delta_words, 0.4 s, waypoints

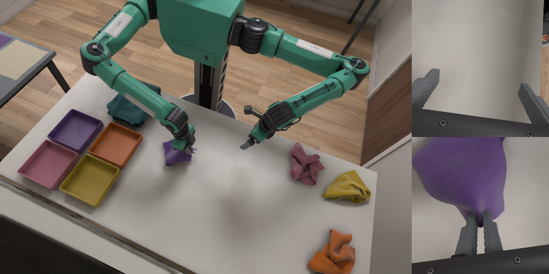R -35 951 484, 21 97 -9, 41 0 91, 10. L 213 842 495, -26 95 16, 55 1 83, 110. Base. Camera 1049, 3 86 50, 100 -4 0

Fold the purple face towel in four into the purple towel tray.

R right 29 down 27 near 12 tipaway 2 tipleft 4 close 2 L right 0 B500500500
